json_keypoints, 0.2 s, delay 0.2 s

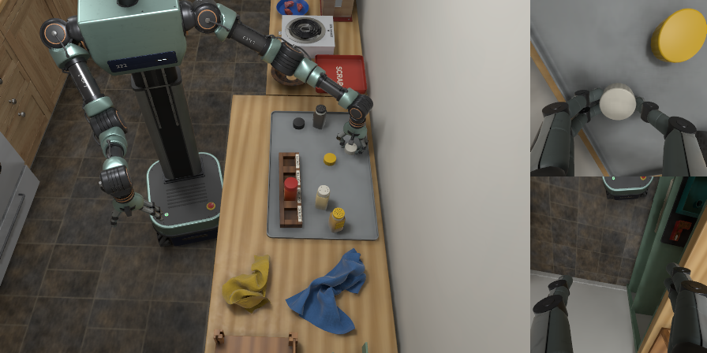R 612 -99 1046, 0 0 -100, 0 100 0, 126, tips 0 -75 146, 12 74 147, -12 74 147. L 374 724 885, 0 0 -100, -57 -82 0, 41, tips 0 29 145, 12 -28 147, -12 -29 146. Base. Camera 1363 173 2309, -54 11 -83, 21 98 -1
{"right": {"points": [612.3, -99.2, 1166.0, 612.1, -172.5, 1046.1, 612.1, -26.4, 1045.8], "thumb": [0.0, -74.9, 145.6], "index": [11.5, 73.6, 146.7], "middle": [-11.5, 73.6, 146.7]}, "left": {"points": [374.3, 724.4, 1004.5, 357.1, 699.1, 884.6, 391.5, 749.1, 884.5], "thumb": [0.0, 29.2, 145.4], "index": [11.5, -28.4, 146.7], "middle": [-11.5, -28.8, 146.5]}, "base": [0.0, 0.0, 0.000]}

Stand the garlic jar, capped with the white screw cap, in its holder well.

{"right": {"points": [612.2, -99.1, 1166.1, 612.0, -172.4, 1046.3, 612.0, -26.3, 1045.9]}, "left": {"points": [383.2, 715.3, 1026.7, 370.7, 696.2, 906.8, 395.5, 733.5, 906.6], "thumb": [0.0, 7.3, 137.5], "index": [11.5, -10.4, 141.7], "middle": [-11.5, -10.8, 141.5]}, "base": [0.1, -0.1, 0.000]}
